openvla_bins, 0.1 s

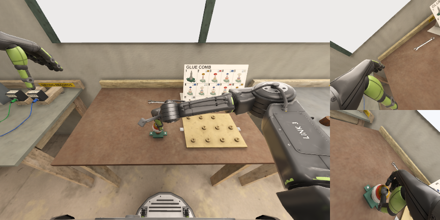R -41 78 590, -1 69 72, -42 -66 62, 16, tips 17 25 106, 17 69 108, 6 43 74, -10 40 66, -21 39 59. L -390 -111 360, 0 70 72, 0 72 -70, 96, tips 15 12 123, 21 -106 124, 4 -106 125, -13 -107 122, -28 -104 102. Base. Head 0 46. Camera 563, 0 -69 -72

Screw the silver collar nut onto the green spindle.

128 128 128 128 128 128 38 128 131 128 128 126 128 128 128 128 128 128 128 128 128 128 128 128 128 128 128 128 255 128 128 128 128 128 128 128 128 128 128 128 128 128 128 128 128 128 128 128 128
